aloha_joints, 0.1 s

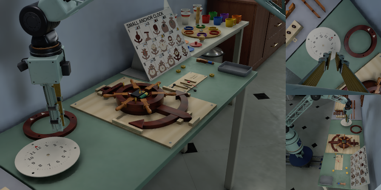R joints -22 52 69 0 59 165, 925 362 104, 0 -1 -100, 61 -79 1, 20. Torso joints 38. Base. Camera 175 898 657, 53 -71 -46, -80 -60 -1
[-0.386, 0.903, 1.203, -0.006, 1.035, 2.876, 0.11, 0.038, 0.000, 0.000, 0.000]

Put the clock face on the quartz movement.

[-0.386, 0.895, 1.200, -0.004, 1.046, 2.870, 0.11, 0.038, 0.000, 0.000, 0.000]
